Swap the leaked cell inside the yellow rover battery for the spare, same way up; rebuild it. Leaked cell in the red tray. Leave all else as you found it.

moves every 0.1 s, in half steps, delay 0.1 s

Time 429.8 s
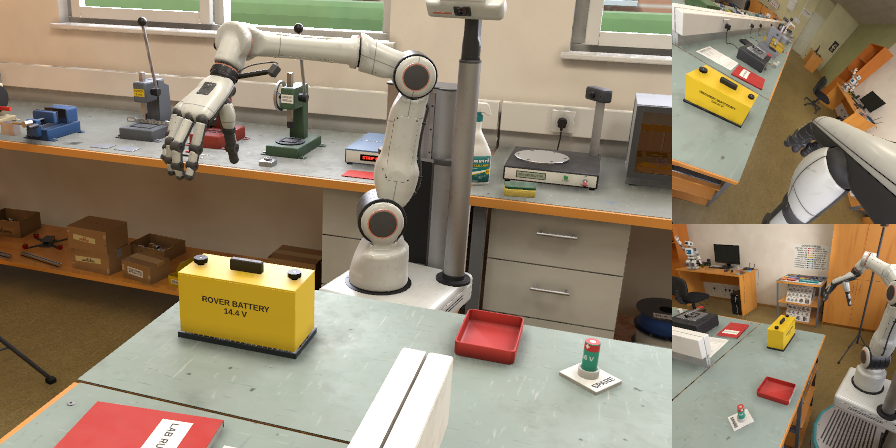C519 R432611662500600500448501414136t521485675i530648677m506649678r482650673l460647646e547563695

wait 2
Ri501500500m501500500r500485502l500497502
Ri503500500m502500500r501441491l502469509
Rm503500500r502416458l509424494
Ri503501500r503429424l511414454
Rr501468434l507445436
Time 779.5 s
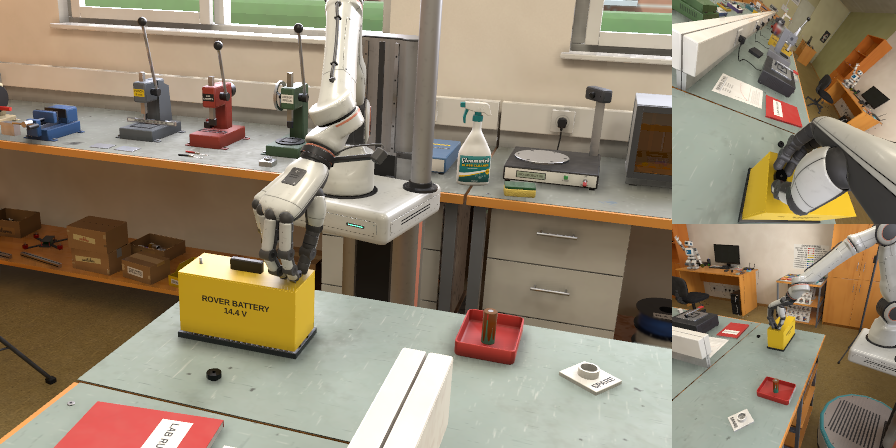C519 R484633567500600500435500424014t521550676i533585677m509586678r486559582l469559574e507510681

R500498504500508500500t502516495i499494498m500492497r500502498l500501498
R501498503500520500500t502515495
R499498502500538500500r500502499
R499498502500554500500t502517495i498493498m499490496
R499498502502566501500t502519493i498492497m499489495
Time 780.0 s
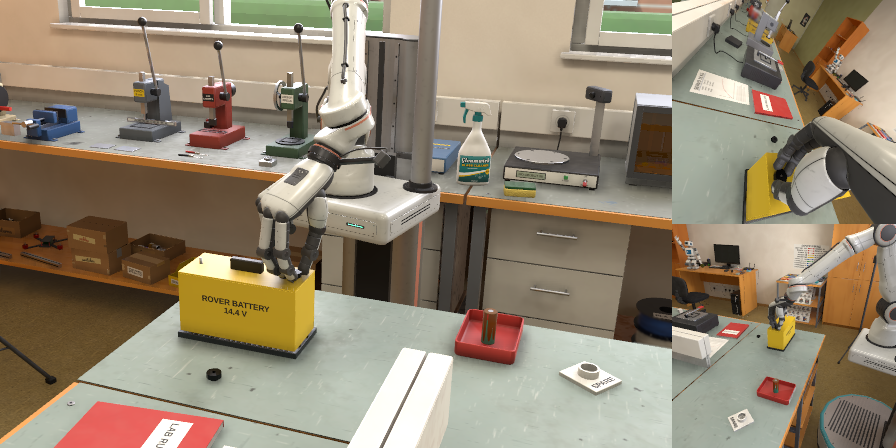C519 R484633566500600499417500445015t521550676i534585677m509586678r486561579l469560572e509512676

R499498502502574501500t503522493i498490497m499488495
R499498502502574501500t503523492
R499498502503574499500t503525491i498489496m500487494
R499498502503574499500t503524492m500487495
R499498502503574499500
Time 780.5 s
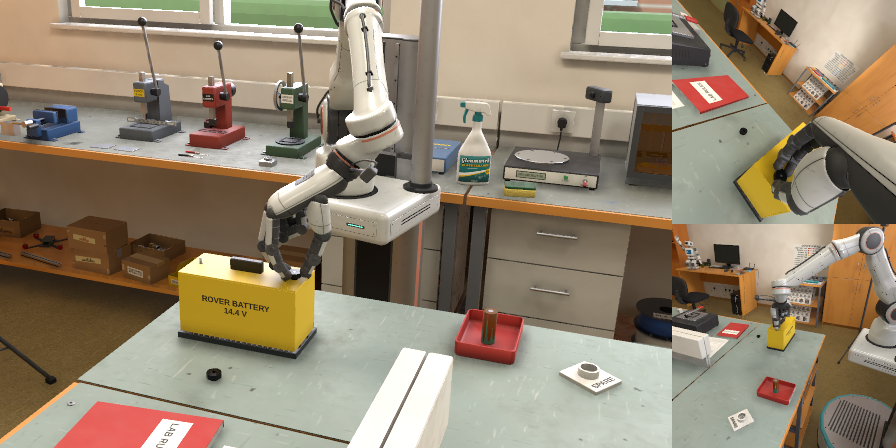C519 R484633566499600499401499512014t520550676i534584677m509586678r486561579l469560572e512521659

R498498503503572499500t503522492i498490497m499488495
R498500503501572498500t504521493i498491497
R498500503501574498500t505520494i498492498m499488495
R498498503503574499500t506518494m500489495
R500500504501572498500i498493498
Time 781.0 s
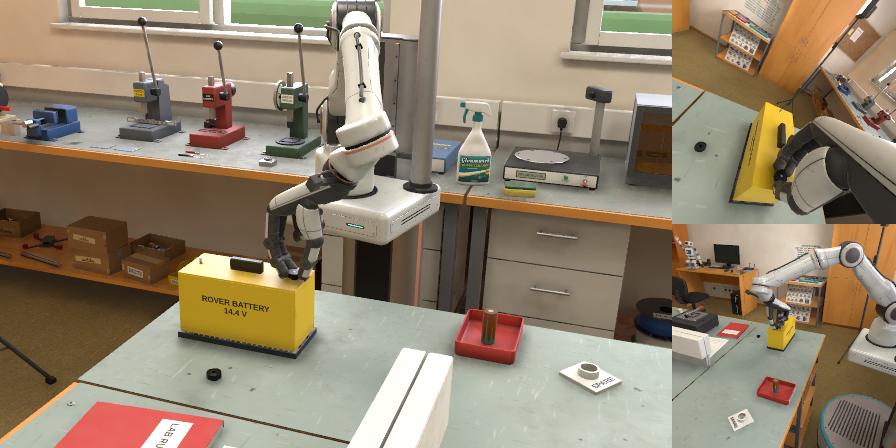C519 R484633565499600500432499573014t518550676i534584678m508586678r486561579l469560572e510535643

R500500504501562498500t507516495i499494498m500490496
R500500504502550497500t507515496i499495498
R501498503500496500500t508515496m499490496
Rt509515496
hold
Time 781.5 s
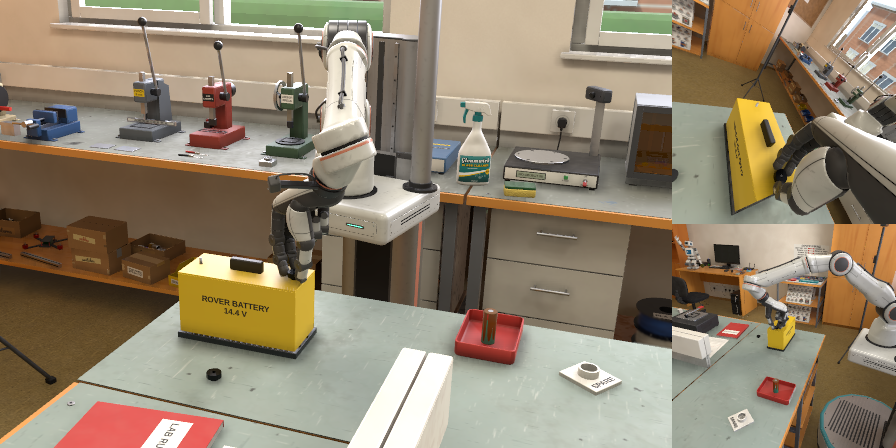C519 R484633565498600500450499587015t519549676i535586678m509586678r486561579l469560572e508541639

hold
hold
R496498502498510499500
R496498502498522499500i498492497
R497498501500526500500
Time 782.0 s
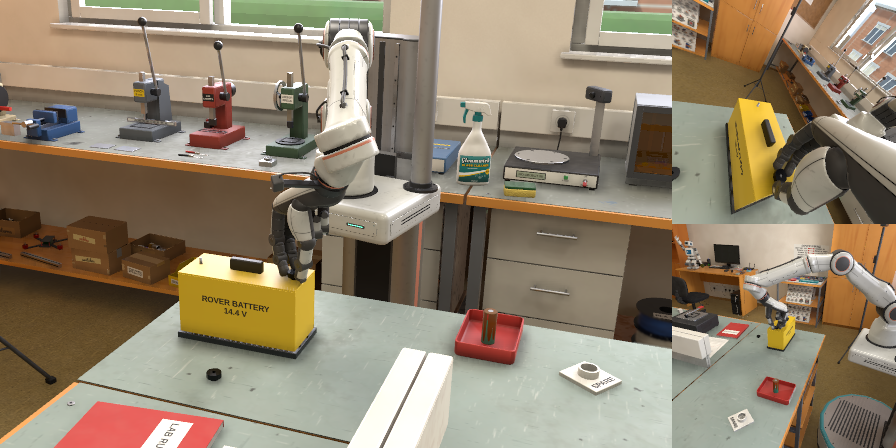C519 R484633565499600500457500590016t518549676i534585678m508587678r486561579l469560572e507542638

R497498501500526500500
R499498502500526500500t509516495m500489496
R498498503500526500500t509517494i498492498m500488495
R499496502500526500500t505519494i498492498m500487495
R499498502498526499500t504520493m499486494
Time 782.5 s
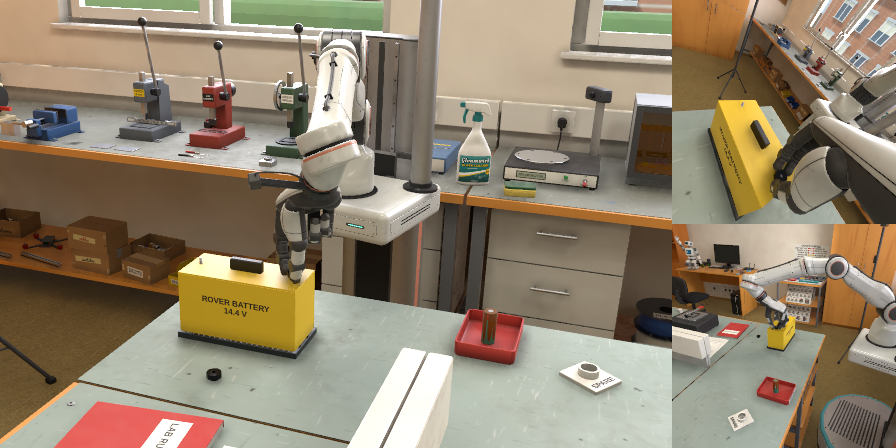C519 R484633565498600501480499598014t523550676i534584677m509588678r486561579l469560572e504547634

R499498502498526499500
R499498502500526500500t504519494
R501498503500516500500
Rt505517494
hold
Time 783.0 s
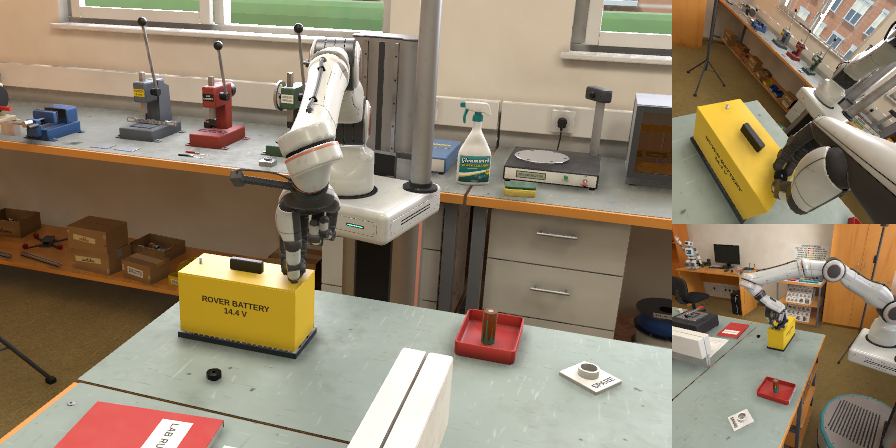C519 R483633565498600501496499600013t521551676i534583677m508587678r486561579l469560572e502550633

hold
Rt503508498i499497499m500493498
Rt500500501i500500501m500499500
Rt500499500i500501500m500501500
Rt500499500i500501500m500502500
Rt500498499i500502499m500502499
Rt500498500i500502500m500503500
Rt500493500i499507500m500506500r500498505l501498504
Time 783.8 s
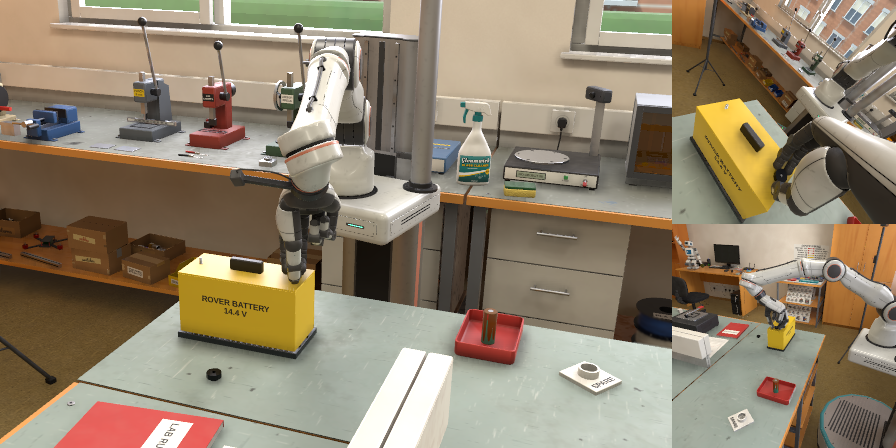C519 R484633565498600501496499600020t520547676i535587678m508591678r486561579l469560572e502550633

Rt501493501i499508500m500503500l500498504
Rr500496506l501497508
Rt501497500i500502500r500498507l500499505
R498496503r500499506l500500505
R498492503t500499500r500500506l500500502
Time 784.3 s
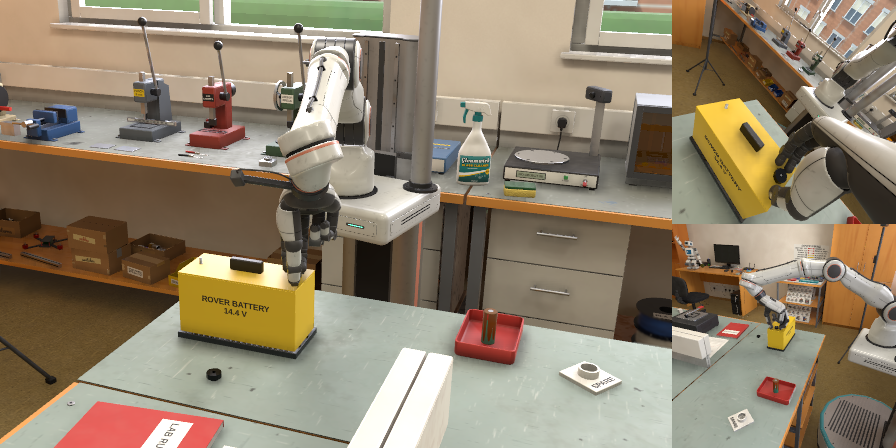C519 R484633565498600501496499600033t521540676i534594678m508594678r486557589l469557581e502550633

R498486503r500500503l501500502
R499482502r500500503l501500502
R499476502l501500502
R500472504l500499502
R500476504
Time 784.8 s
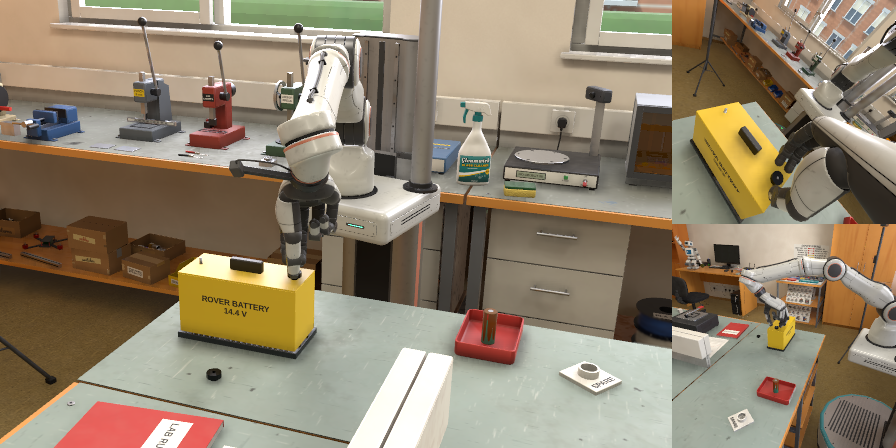C519 R484628565498600500496499600033t521539677i534594678m508594678r486557594l470556584e502548634

Rl500499501
hold
Rl501500500
hold
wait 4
R495484501500494500500
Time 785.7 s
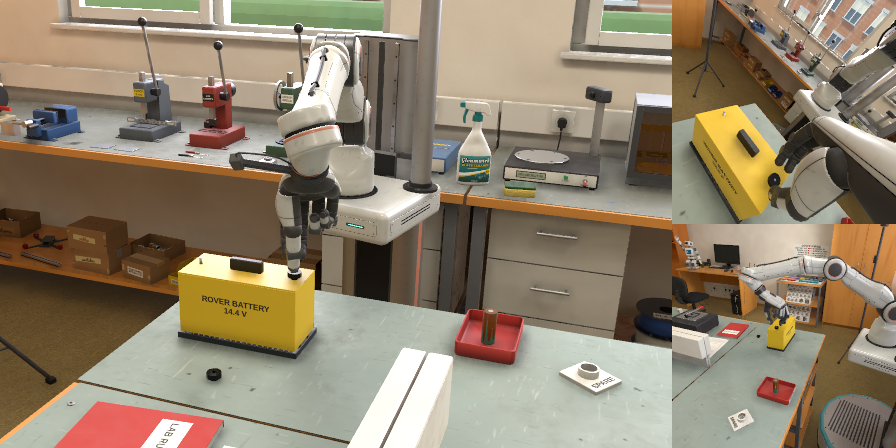C519 R484626565498600501496499600033t521539677i534594678m508594678r486557594l470556584e502548634

R490472497500486500500
R478476482499464497500
R464492467499440497500
R453500458500422500500
R449498453499412502500
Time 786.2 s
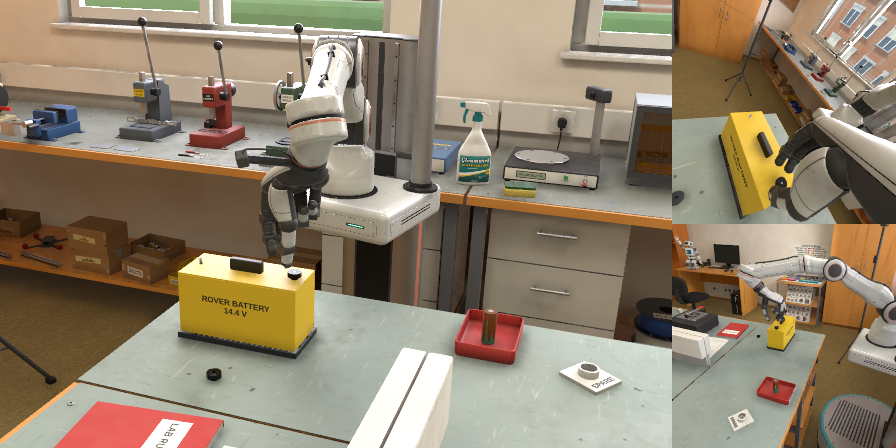C519 R476623558500600501455499589033t521540677i534594678m508594678r486557594l470556584e503549634

R446496449497408501500
R447496448496408500500
R453520454495418501500
R457552458495426501500
R461574460495430501500
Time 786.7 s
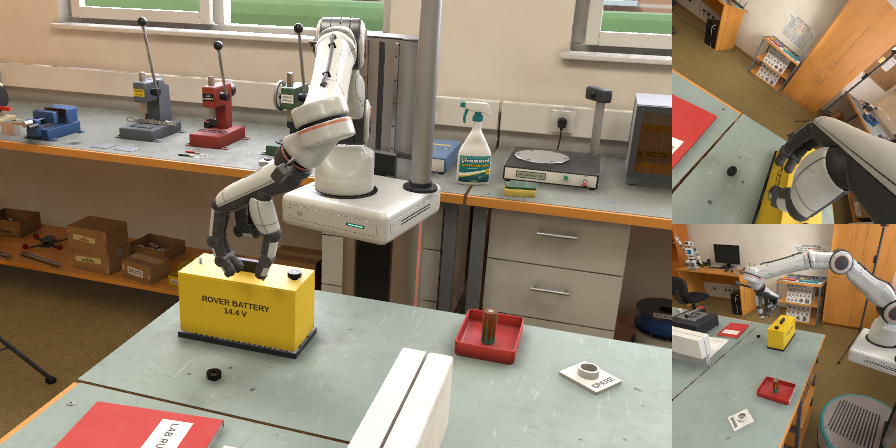C519 R462629545501600502404501529033t521540677i534594678m508594678r486557594l470556584e503540640

R461578463495432501500
R466578468495438501500
R470572473493448500500
R475562476493456500500
R480550483493464500500
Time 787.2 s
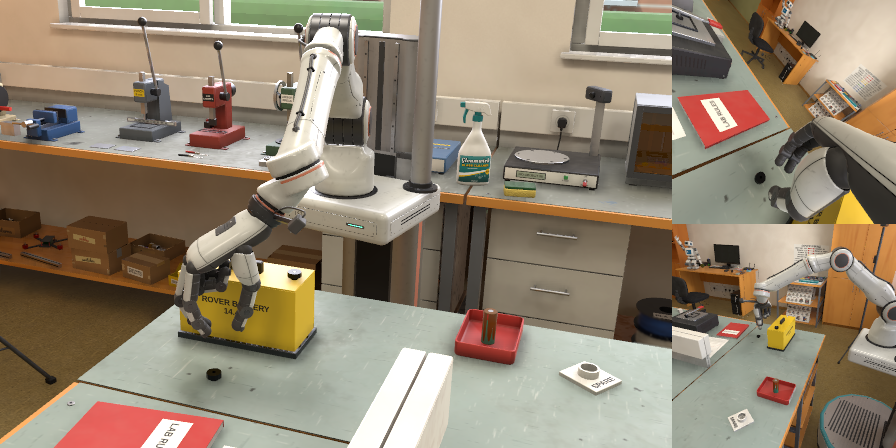C519 R453649536501600502403501475033t521540677i534594678m508594678r486557594l470556584e498539641

R486540489496474500500
R491528495496486500500
R497520498
R499512502
R499506502
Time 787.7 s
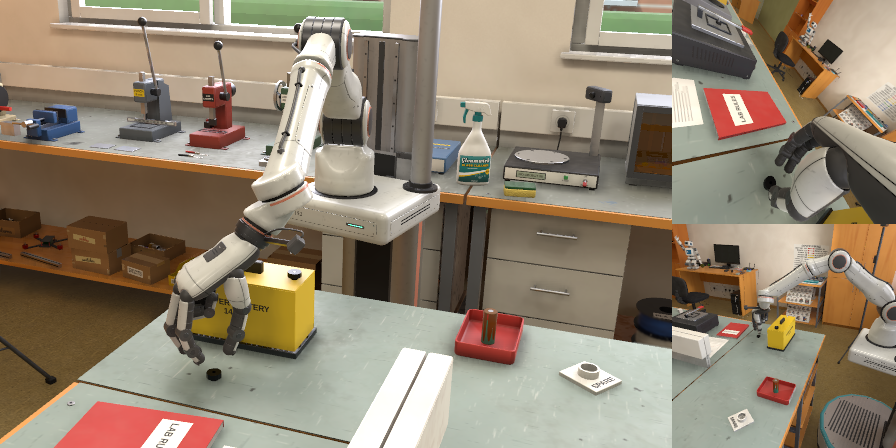C519 R451657534501600500407501463033t521540677i534594678m508594678r486557594l470556584e496541640

R499500502500500500500
hold
hold
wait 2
R501514503
R502528504499500502500
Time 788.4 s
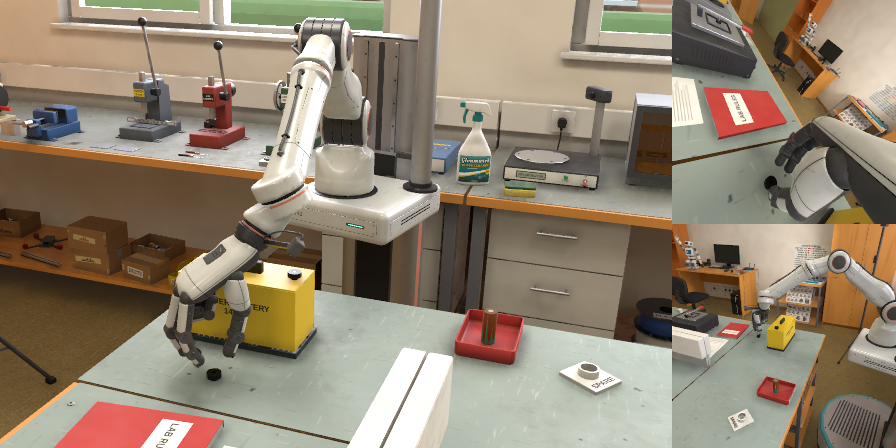C519 R451658534501600500407501463033t521540677i534594678m508594678r486557594l470556584e496542639

R502534504
R501526503
R499518502
R498512503
R499508502
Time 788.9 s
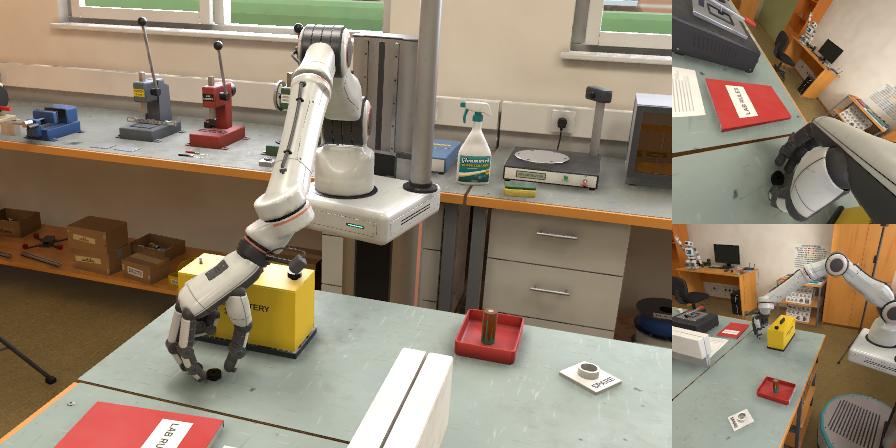C519 R451666534500600500407500463033t521540677i534594678m508594678r486557594l470556584e496545637

R501504503
R501500503
hold
Rt500499500
hold
Rt500502500i500499500m501497499
Rt500504500i500493500m501495499
Ri500490500m500495500
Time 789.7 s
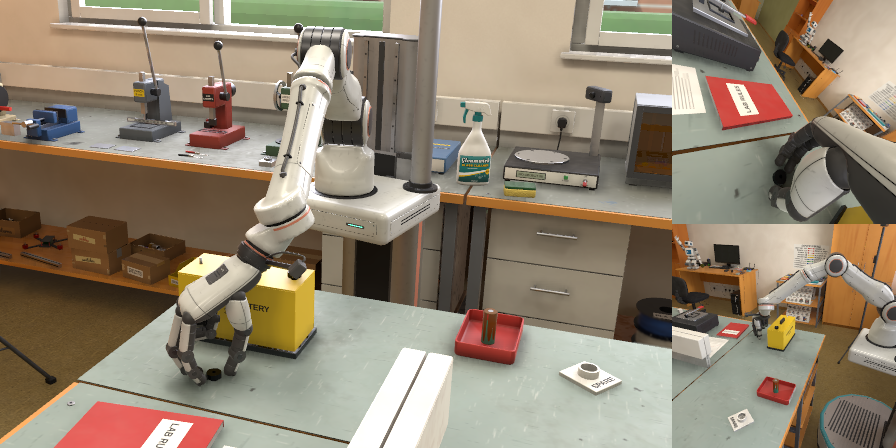C519 R451667534500600500407500463031t521540676i534593678m509592678r486557594l470556584e496545637

Rt500504500i500496500m500496500
Rt500504500i500496500m500496500
Rt500504500m500496500
Rt500505500
Rt500503499m500499500
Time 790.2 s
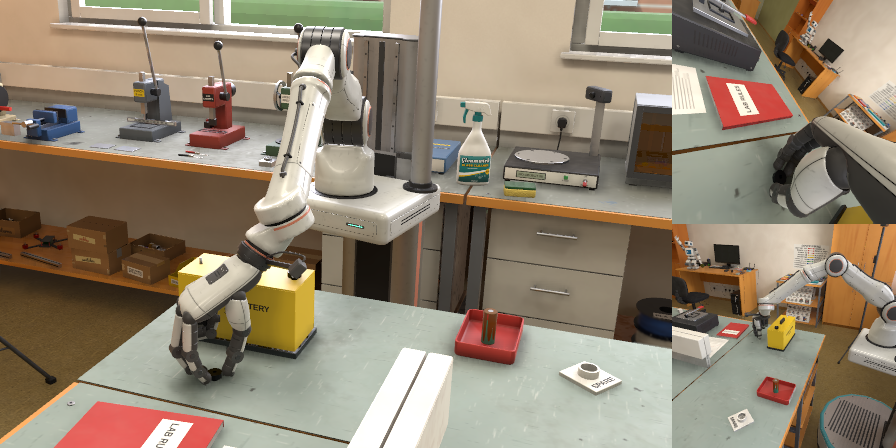C519 R451667534500600500407500463019t521544677i534585678m509585678r486557594l470556584e496545637

Rt501510497i499497499m500497498r500501497l500500497
Rt501516495i499493498m499494497r500500496l501500496
Rt501516495i498492497m499493497r500500496l501501496
Ri498491497m500492497r500500496l501501496
Rm500492497r500500496l501501496
